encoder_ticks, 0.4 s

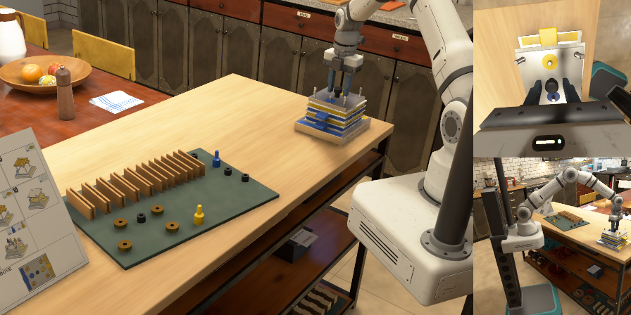R joints 9 50 77 0 52 51, 705 -104 132, 1 0 -100, -86 -50 -1, 42. Torso joints 550. Base. Camera -692 854 775, 80 -36 -48, -38 -92 5
2152,2619,2921,2047,2642,2625,42,550,0,0,2048

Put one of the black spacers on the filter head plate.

2151,2604,2920,2046,2659,2627,34,550,0,0,2048
